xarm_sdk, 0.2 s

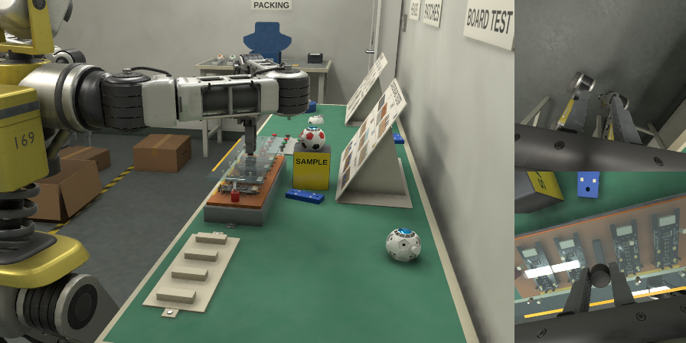R 462 -302 927, -1 0 -100, -99 -14 1, 25. L 326 130 939, 0 0 -100, 32 -95 0, 30. Base. Camera -682 -717 1291, 89 31 -33, 33 -94 0
right.set_servo_cartesian([461.7, -302.3, 927.5, 179.6, 0.0, -82.0])
right.set_gripper_position(196)
left.set_servo_cartesian([326.0, 129.6, 939.0, 179.9, 0.0, 18.5])
left.set_gripper_position(231)
base.move(0.0, 0.0, 0.0)

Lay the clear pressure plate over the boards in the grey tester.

right.set_servo_cartesian([461.7, -302.3, 925.5, 179.7, 0.0, -82.0])
right.set_gripper_position(151)
left.set_servo_cartesian([325.7, 129.8, 939.1, 179.8, 0.0, 18.5])
base.move(0.1, 0.0, 0.0)
